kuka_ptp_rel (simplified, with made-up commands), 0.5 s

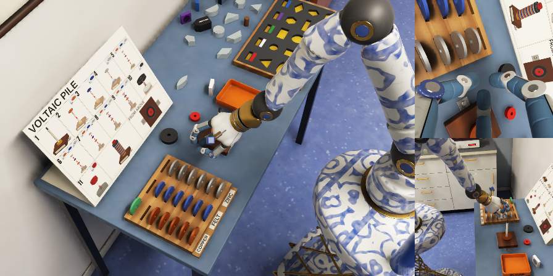R joints -6 31 18 129 -17 -19 63, 513 234 101, 51 42 -75, 81 -52 26, 15, tips 0 -15 147, 13 8 147, -13 7 147. Torso joints 570. Base. Camera -32 725 1171, 42 -40 -82, -69 -72 0

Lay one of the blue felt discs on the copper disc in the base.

PTP_REL {A1 -27.35, A2 10.28, A3 -14.28, A4 -35.15, A5 10.59, A6 48.46, A7 14.23}
GRIP(14.6)
